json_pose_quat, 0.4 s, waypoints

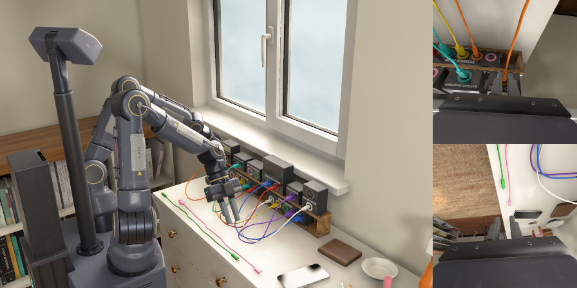R 367 -254 150, -1 -55 -84, 100 -1 0, 21. L 640 230 115, 55 1 -83, -1 100 0, 10. Base. Camera -314 -1281 927, 48 79 -39, 84 -54 -4
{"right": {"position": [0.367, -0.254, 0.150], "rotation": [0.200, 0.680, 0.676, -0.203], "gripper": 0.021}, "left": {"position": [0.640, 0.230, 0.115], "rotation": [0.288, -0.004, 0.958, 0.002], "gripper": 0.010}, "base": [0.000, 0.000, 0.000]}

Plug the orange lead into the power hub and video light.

{"left": {"position": [0.638, 0.230, 0.115], "rotation": [0.287, -0.004, 0.958, 0.002], "gripper": 0.025}}
